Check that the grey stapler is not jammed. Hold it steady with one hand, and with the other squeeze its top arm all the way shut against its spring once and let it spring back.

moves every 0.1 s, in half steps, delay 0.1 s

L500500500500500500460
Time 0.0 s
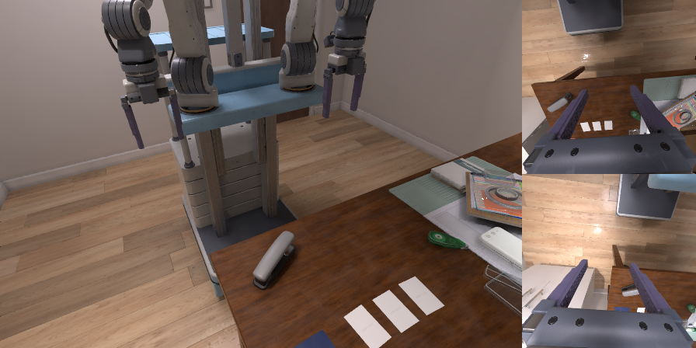C535 R439580394500600500590500543080e447478456 L550579422500600500590500543080e535480484

R505502495500502500500 L497502496500498500460
R512508485502506498500 L490506487500496502460
R525518467504514497500 L480514471497492504460
R539530449507522495500 L468522451497486506500
R554542431509530495500 L456532436495480507500
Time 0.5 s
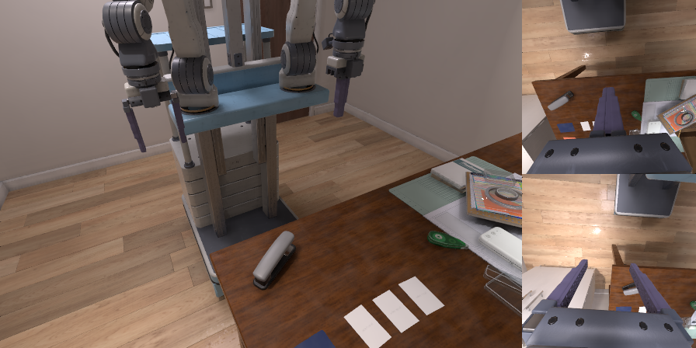C535 R441582390501600502592498538080e446478452 L548580419499600499589501545000e535480483

R566550416511536493500 L446538420495476509500
R575558407513540494500 L439542413494474511500
R578562403515542494500 L438546409494472511500
R580566404515542494500 L436548409494472511500
R579568406515542494500 L436550409494472513500
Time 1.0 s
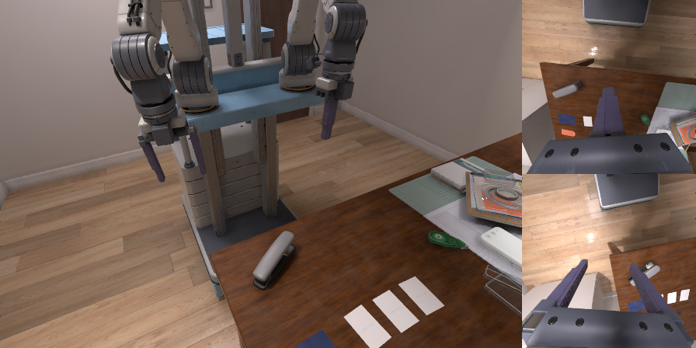C535 R455593373506599510599492512080e448485428 L536588402493600496580508560000e535485468

R579570406515542494500 L436552409494472513500
R579572408517542496500 L437554411494472513500
R579576410516542498500 L439558413494472513500
R578580414518542498500 L439560413496472514500
R577586420518542498500 L441564415496472514500
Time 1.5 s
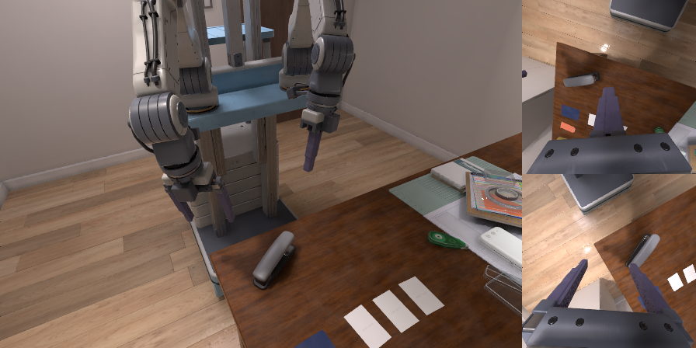C535 R471608353513597519598491481080e454502403 L523600384485598490565517574000e532494452

R575590425518542498500 L442568420496474514500
R571594435518540500500 L447572426496474514500
R566598446518538500500 L454574435498476514500
R553594463516534500500 L461572446498478514500
R541588479514530502500 L471568460498480512500
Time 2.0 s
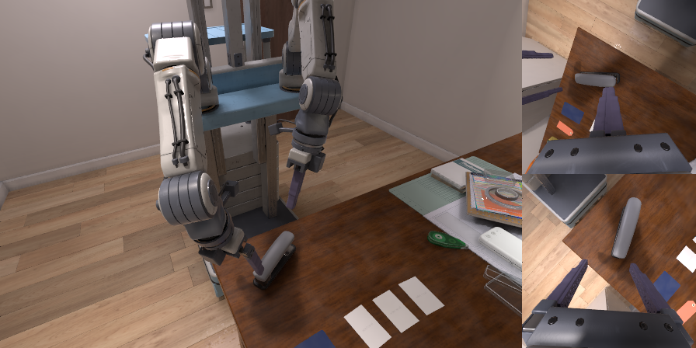C535 R486627339519594528588496453080e461529386 L512614368478597486548523585000e529507438

R529570492510522501500 L481556473499484510500
R518552500508516501500 L490542487499488506500
R510532501 L495526493
hold
R502506500500502500500
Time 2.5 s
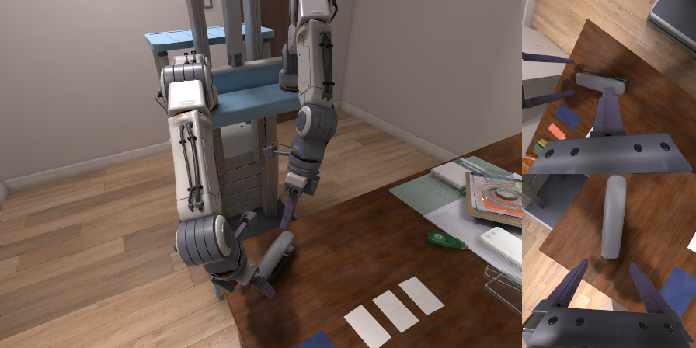C535 R491639338523592532581500442080e464546382 L509624364475595483539526589000e528516431

hold
hold
hold
R505506509 L500506500
R512514518 L500512500
R517524526 L500520500
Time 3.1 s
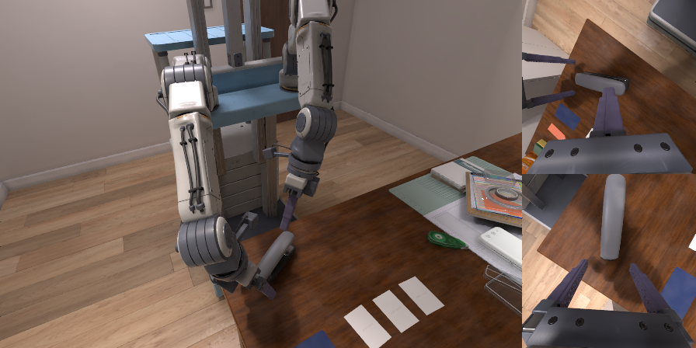C535 R492640339523592532581500441080e464546382 L509625364475595483539526589000e528517431

R519528527 L500522500
R515526522 L500518502
R512522516 L500514502
R507514509
hold
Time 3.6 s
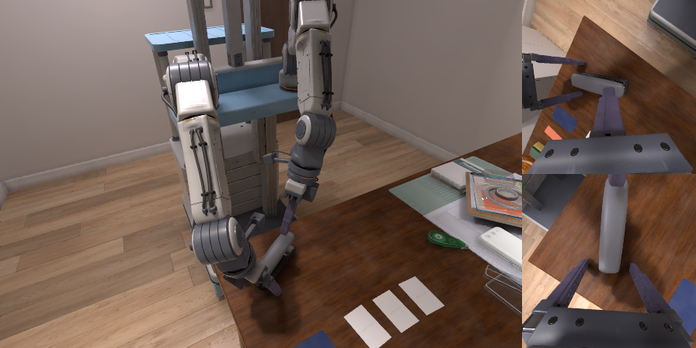C535 R495645343523592532581500441080e466545382 L509628364475595483539526589000e528519430

L500502500
hold
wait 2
R500500500500500500460
R500500500500500500460
R500500500500500500460
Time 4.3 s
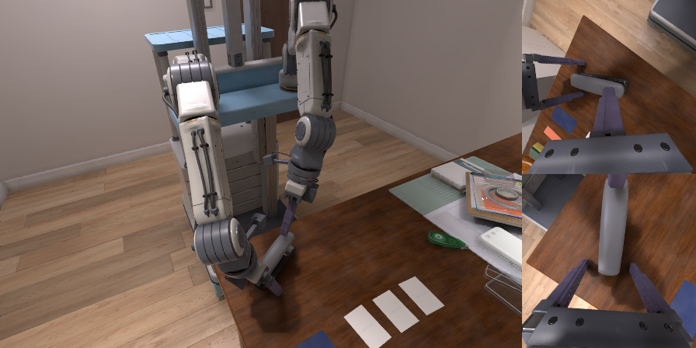C535 R495646343523592532581500441074e466546382 L509629364475595483539526589000e528519429

R500500500500500500460
R500500500500500500490
R500500500500500500490
R500500500500500500490
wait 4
L500506500
L500512500
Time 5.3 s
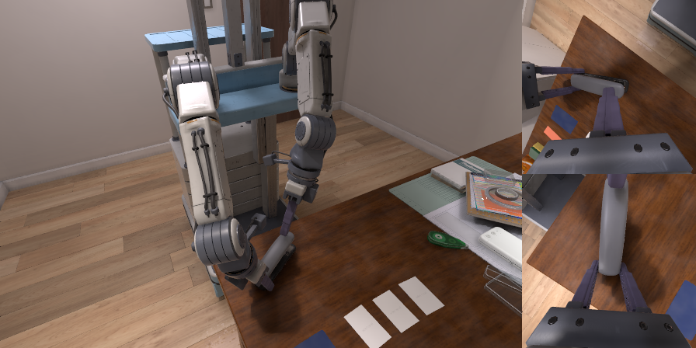C535 R495646343523592532581500442037e466546382 L509629364475595483539526589000e528519429

L500520500
L500524502
L500528502
L502528502
L500528502
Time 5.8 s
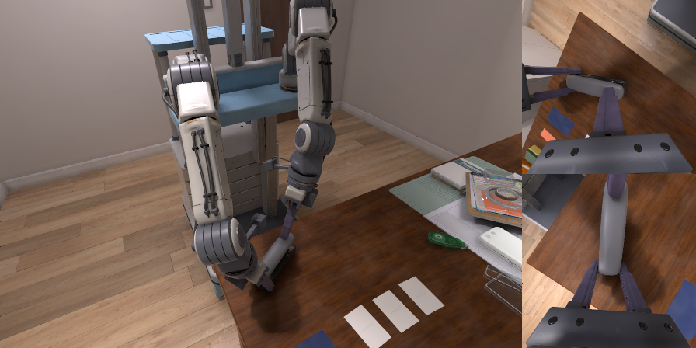C535 R495646343523592532581500442037e466546382 L509633364475595483539526589000e527521428

L500526500
L498520500
L498516500
L498514500
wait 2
L498500498
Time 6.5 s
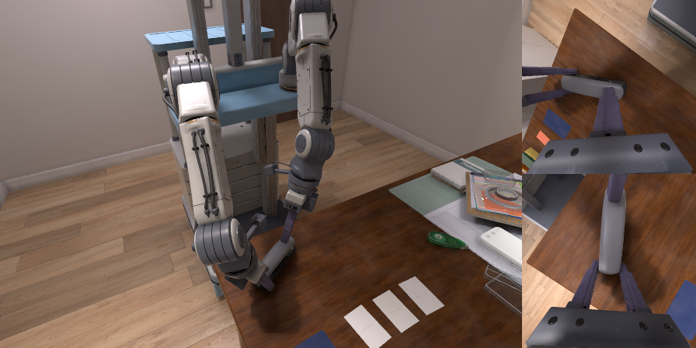C535 R495646343522592532581500441037e466546382 L509636365475595483539526588000e528523427

L496486497
L497464496
L497444496
L498440498
L498444500
L500460500
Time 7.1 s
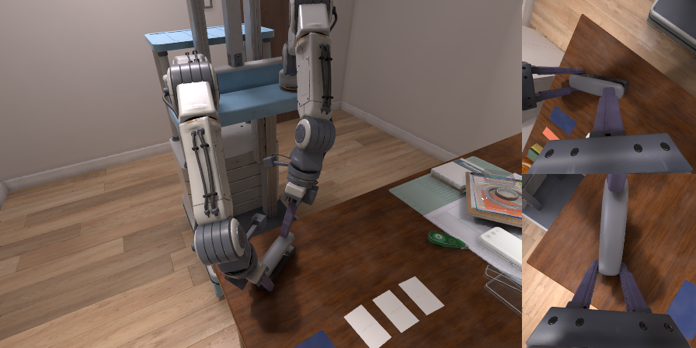C535 R495646343522592532581500441037e466546382 L509629364475595483539526589000e527519429

hold
L500492500
hold
hold
R500500500500500500540 L501492504500500500540
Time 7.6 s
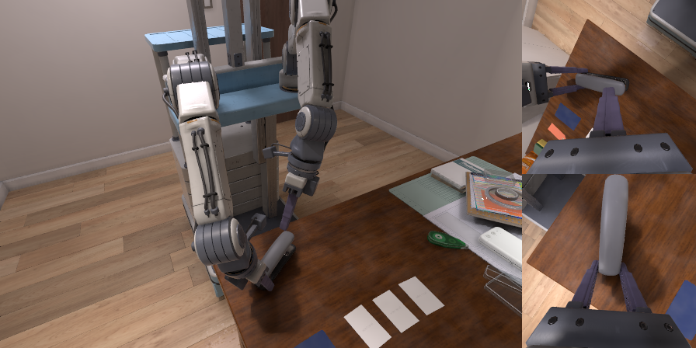C535 R495646343522592532581500441037e466546382 L509624364475595483539526589000e528516431

R500500500500500500540 L503482510500500500540
R500500500500500500540 L508470519500500500540
R498496500 L509462525500500502540
R495482495 L512458532500500500533
R489462488 L514456534
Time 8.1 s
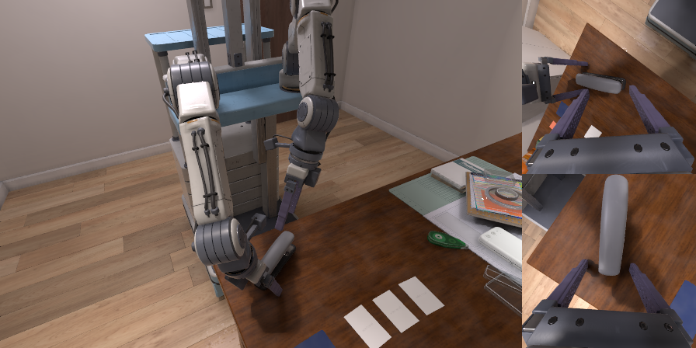C535 R495646343522592532581500441079e466546382 L510619367474595483538526588079e528512434

R484434482 L515458536500500500500
R477412479 L515460538
R472396482 L515464540
R467388490 L515466540
R466388499 L513472536
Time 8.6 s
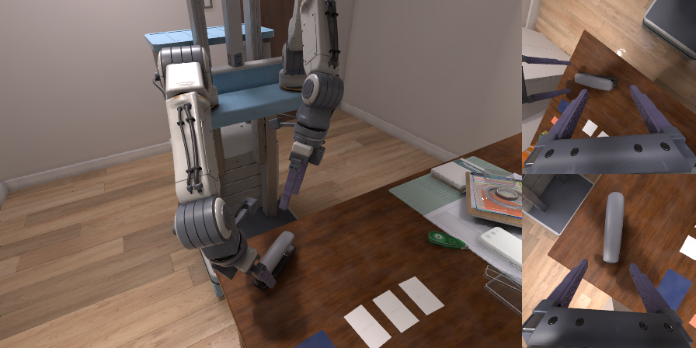C535 R491630340523592531581500441079e464539383 L513611375474595483538527588079e530503441

R464392509 L512476532
R470410516 L509482523
R477430519 L506488517
R486458516
L501498504
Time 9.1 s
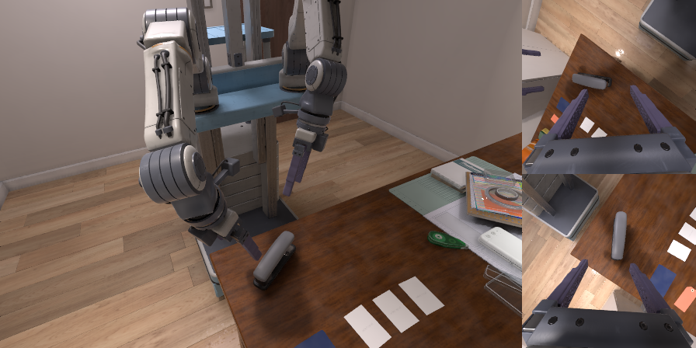C535 R485611342523592531581500441079e460524388 L515607380474595483538527589079e531498447

hold
hold
hold
hold
hold
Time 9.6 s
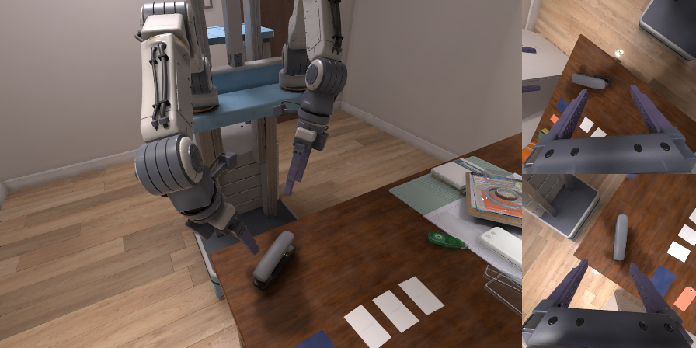C535 R484609343522592532581500441079e459522389 L515606380474595483538526589079e531498447

hold
hold
hold
hold
hold
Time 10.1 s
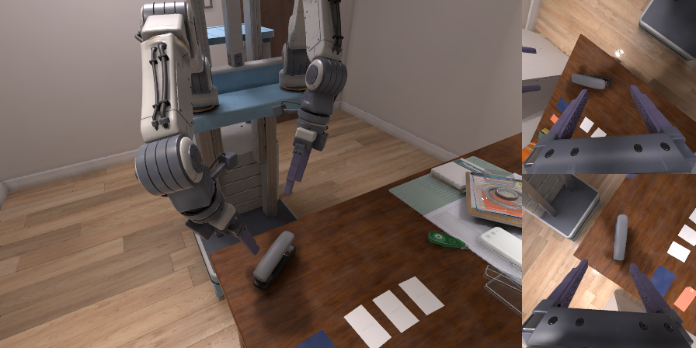C535 R484610343522592532581500441079e459522389 L515606380474595483538526589079e531498447

done
